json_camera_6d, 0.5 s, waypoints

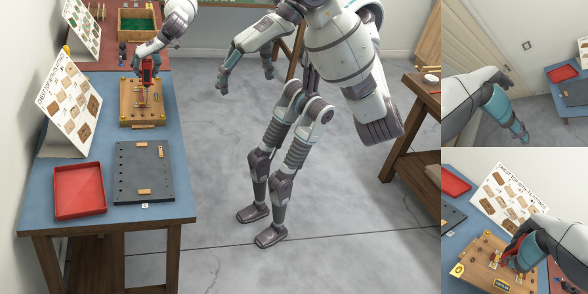R -324 -323 1726, -14 71 69, -97 3 -23, 35, tips 28 30 153, 30 85 155, 6 83 154. L 64 -169 979, -10 76 64, 86 -26 44, 119, tips 21 14 152, 30 -130 154, 6 -130 154. Base. Camera 1906, 10 -76 -64
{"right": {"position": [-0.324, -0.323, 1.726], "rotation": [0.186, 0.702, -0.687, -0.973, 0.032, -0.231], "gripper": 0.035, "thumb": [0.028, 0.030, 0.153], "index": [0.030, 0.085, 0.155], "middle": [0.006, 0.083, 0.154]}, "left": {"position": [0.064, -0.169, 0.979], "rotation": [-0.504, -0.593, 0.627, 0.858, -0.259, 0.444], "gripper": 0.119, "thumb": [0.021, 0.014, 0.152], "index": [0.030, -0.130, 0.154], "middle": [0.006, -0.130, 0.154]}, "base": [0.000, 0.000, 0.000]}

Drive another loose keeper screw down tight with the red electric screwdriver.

{"right": {"position": [-0.325, -0.314, 1.736], "rotation": [0.185, 0.705, -0.685, -0.974, 0.040, -0.223], "gripper": 0.020, "thumb": [0.026, 0.067, 0.140], "index": [0.029, 0.059, 0.147], "middle": [0.006, 0.073, 0.150]}, "left": {"position": [0.062, -0.169, 0.979], "rotation": [-0.504, -0.593, 0.628, 0.858, -0.260, 0.444], "gripper": 0.119, "thumb": [0.021, 0.014, 0.152], "index": [0.030, -0.130, 0.154], "middle": [0.006, -0.130, 0.154]}, "base": [0.000, 0.000, 0.000]}
